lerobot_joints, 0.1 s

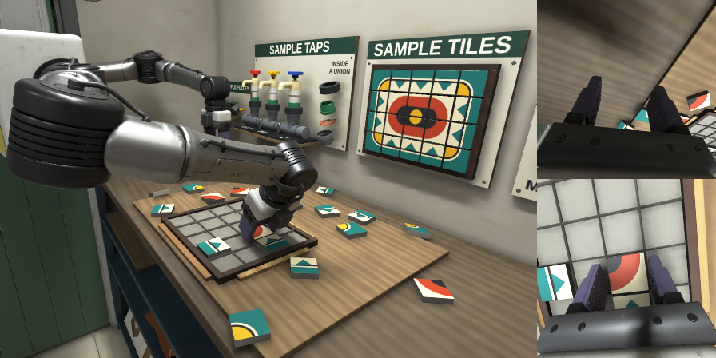R joints 94 114 -110 107 117 -75 -95, 238 -560 46, 9 52 -85, 99 -17 0, 54. L joints 99 -3 -102 85 100 -79 86, 461 -133 124, 0 0 -100, 0 -100 0, 60. Torso joints 244. Base. Camera -188 -984 352, 69 65 -32, 69 -72 2
{"right_j1.pos": 93.9, "right_j2.pos": 114.3, "right_j3.pos": -110.1, "right_j4.pos": 107.3, "right_j5.pos": 116.6, "right_j6.pos": -75.0, "right_j7.pos": -94.9, "right_grip.pos": 57, "left_j1.pos": 99.1, "left_j2.pos": -2.9, "left_j3.pos": -101.6, "left_j4.pos": 85.2, "left_j5.pos": 100.2, "left_j6.pos": -78.9, "left_j7.pos": 86.2, "left_grip.pos": 64, "t1.pos": 243.6, "forward.pos": 0.0, "left.pos": 0.0, "turn_left.pos": 0.0}

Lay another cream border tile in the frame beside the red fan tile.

{"right_j1.pos": 93.8, "right_j2.pos": 114.3, "right_j3.pos": -109.4, "right_j4.pos": 107.3, "right_j5.pos": 116.8, "right_j6.pos": -75.6, "right_j7.pos": -94.6, "right_grip.pos": 57, "left_j1.pos": 99.1, "left_j2.pos": -2.9, "left_j3.pos": -101.6, "left_j4.pos": 85.2, "left_j5.pos": 100.2, "left_j6.pos": -78.9, "left_j7.pos": 86.1, "left_grip.pos": 64, "t1.pos": 243.6, "forward.pos": -0.1, "left.pos": 0.0, "turn_left.pos": 0.0}
